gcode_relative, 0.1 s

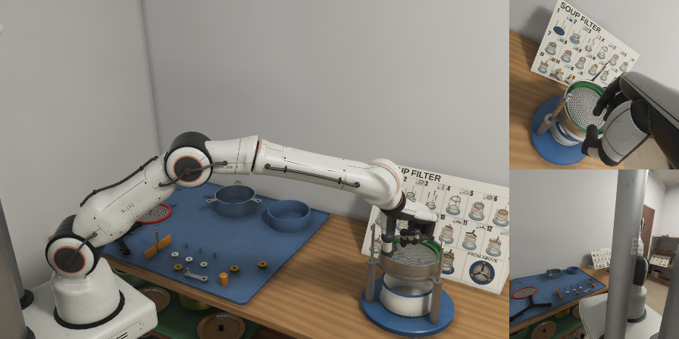R 681 -482 216, 2 1 -100, 100 -5 2, 9, tips 25 45 155, 25 89 157, 9 62 105, -14 57 94, -30 55 84. Base. Camera -419 -1119 1036, 62 66 -42, 71 -70 -4

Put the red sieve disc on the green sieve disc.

G91 G1 X0.0 Y0.2 Z11.6 A0.0 B0.0 C0.0 S14.8
M100 (thumb) 0.0 -2.5 0.0
M100 (index) -0.5 2.6 0.1
